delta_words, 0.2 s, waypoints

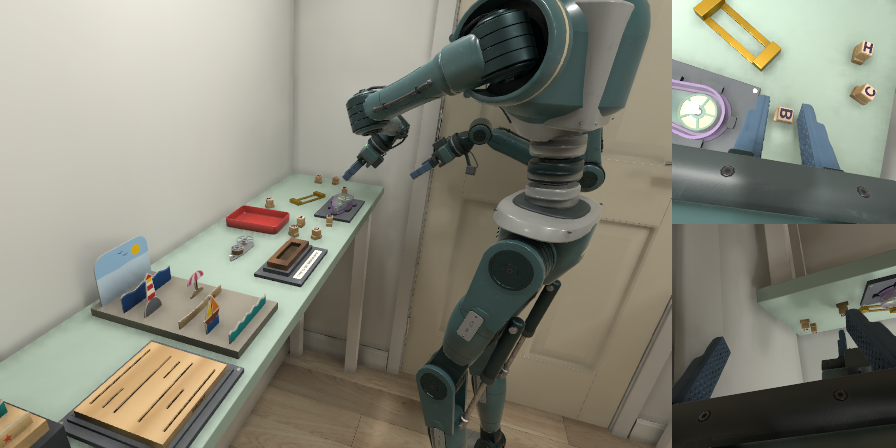R 284 338 1200, -64 67 37, -46 4 -88, 110. L 58 365 1194, -62 77 12, 20 1 98, 28. Base. Camera 438, 2 41 91, 100 -5 0

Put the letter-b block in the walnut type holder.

R right 0 L left 1 down 5 away 3 tipaway 0
